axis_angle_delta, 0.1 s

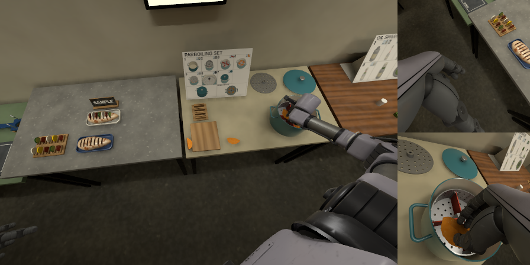R 296 -710 166, 2 9 -100, 16 -98 -9, 17, tips 15 30 124, 22 61 125, 5 63 126, -12 43 57, -28 40 51. L 426 384 445, 3 -51 -86, -47 -77 44, 96, tips 15 12 123, 26 -105 124, 5 -106 125, -16 -106 122, -40 -102 103. Base. Head -35 66. Camera 209 -34 933, 33 -23 -91, -57 -82 0

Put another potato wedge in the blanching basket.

right position: -1.4 -1.6 -2.3; rotation: 0.87 -0.07 -0.49 7.3; gripper: 0.2; thumb: 0.2 1.9 -0.6; index: -0.1 -0.9 -0.3; middle: 0.0 -1.3 -0.6; ring: 0.0 0.0 0.0; little: 0.0 0.0 0.1
left position: 0.0 0.1 0.0; rotation: 0.99 0.08 0.14 0.1; thumb: 0.0 0.0 0.0; index: 0.0 0.0 0.0; middle: 0.0 0.0 0.0
base: 0.0 0.0 0.0
